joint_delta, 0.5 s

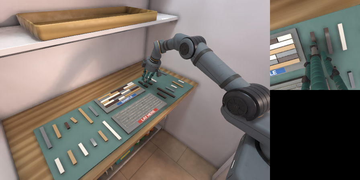R joints 9 10 66 51 -8 54 -63, 775 -197 56, 30 -2 -95, 41 -90 14, 37. Torso joints 750. Camera 256 472 612, 54 -58 -61, -71 -70 4

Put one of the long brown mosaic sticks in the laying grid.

R504493521472497503504500
